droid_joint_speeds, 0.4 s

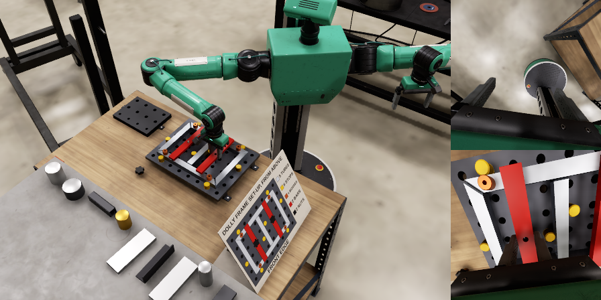R joints 68 91 -71 135 -91 88 -97, 363 -410 99, -1 0 -100, -64 -77 0, 30. L joints 126 71 -91 126 -60 109 -121, 382 333 332, 0 0 -100, 0 -100 0, 110. Torso joints 612. Base. Camera 1555 -395 1411, -68 2 -74, 5 100 -3

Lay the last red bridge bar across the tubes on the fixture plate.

[-0.07, -0.01, -0.05, 0.00, -0.09, -0.09, 0.01, 1.00, 0.00, 0.00, 0.00, 0.00, 0.00, 0.00, 0.00, 0.00, 0.000, 0.000, 0.000, 0.000]
